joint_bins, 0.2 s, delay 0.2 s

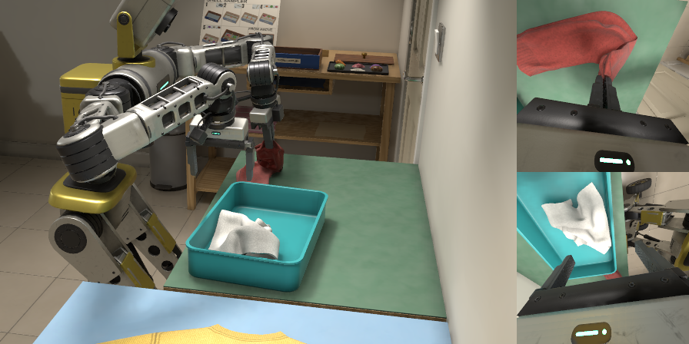R joints 93 81 -71 131 112 -96 -33, 301 -267 976, 1 21 -98, -100 8 0, 110. L joints 96 35 -91 122 87 -101 71, 367 134 906, 12 22 -97, 24 94 24, 4. Torso joints 333. Base. Camera 509 -1490 1473, -10 92 -37, 99 11 2

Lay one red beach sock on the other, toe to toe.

128 128 130 128 129 127 128 254 121 104 117 118 121 128 158 11 127 128 128 128
